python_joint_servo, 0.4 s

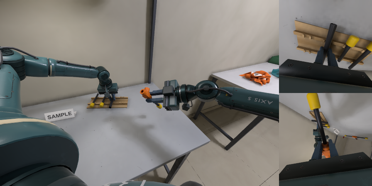R joints 96 21 -100 98 -43 22 -76, 431 149 181, -3 91 -41, -86 -23 -46, 22. L joints -54 116 33 97 94 -56 -125, 485 431 33, 22 6 -97, -47 88 -5, 14. Torso joints 355. Base. Camera 108 39 449, 73 36 -58, 44 -90 0
right.servo_j([1.681, 0.371, -1.744, 1.709, -0.758, 0.387, -1.335])
right.gripper.move(0.022)
left.servo_j([-0.934, 2.018, 0.584, 1.685, 1.644, -0.978, -2.187])
left.gripper.move(0.014)
torso.move(0.355)
base.move(0.000, 0.000, 0.000)

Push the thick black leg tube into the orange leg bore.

right.gripper.move(0.000)
left.servo_j([-0.808, 2.015, 0.611, 1.693, 1.717, -1.110, -2.164])
left.gripper.move(0.000)
